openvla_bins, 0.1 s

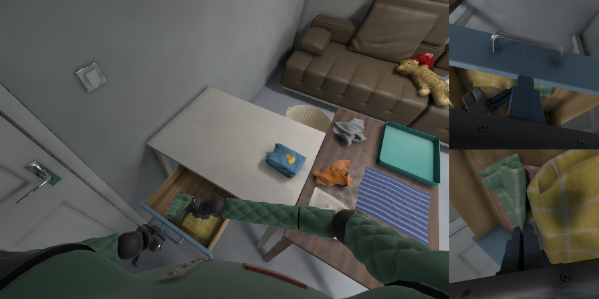R -186 305 1002, -74 24 63, 55 75 36, 3. L -268 364 859, 25 20 95, -84 -43 32, 0. Base. Head 6 53. Camera 1689, 0 -59 -80

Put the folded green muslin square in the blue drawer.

128 127 126 128 130 127 0 128 128 128 128 128 128 0 128 128 128 128 128
